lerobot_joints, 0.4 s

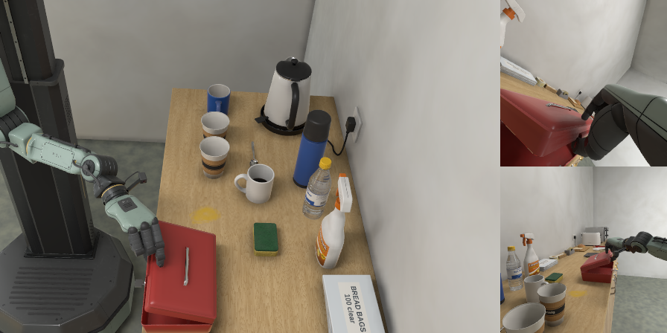R joints -57 -1 103 -41 -35 36, 471 461 129, 54 31 -78, 61 50 62, 25, tips 19 25 148, 20 86 150, 8 52 86, -14 48 77. Torso joints 790. Camera 1207 575 1186, -71 8 -70, 3 100 9
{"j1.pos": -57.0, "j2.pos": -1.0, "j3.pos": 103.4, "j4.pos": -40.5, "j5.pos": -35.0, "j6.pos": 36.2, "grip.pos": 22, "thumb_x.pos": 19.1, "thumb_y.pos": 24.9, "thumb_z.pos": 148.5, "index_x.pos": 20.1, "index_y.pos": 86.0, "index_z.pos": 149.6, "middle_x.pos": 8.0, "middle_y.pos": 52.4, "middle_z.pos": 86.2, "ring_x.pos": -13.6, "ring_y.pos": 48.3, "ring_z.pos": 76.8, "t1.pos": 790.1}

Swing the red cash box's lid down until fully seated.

{"j1.pos": -57.6, "j2.pos": -4.7, "j3.pos": 97.3, "j4.pos": -68.0, "j5.pos": -27.8, "j6.pos": 66.5, "grip.pos": 19, "thumb_x.pos": 20.3, "thumb_y.pos": 27.5, "thumb_z.pos": 148.4, "index_x.pos": 20.0, "index_y.pos": 85.8, "index_z.pos": 149.5, "middle_x.pos": 8.0, "middle_y.pos": 52.4, "middle_z.pos": 82.2, "ring_x.pos": -13.6, "ring_y.pos": 49.3, "ring_z.pos": 72.9, "t1.pos": 790.2}
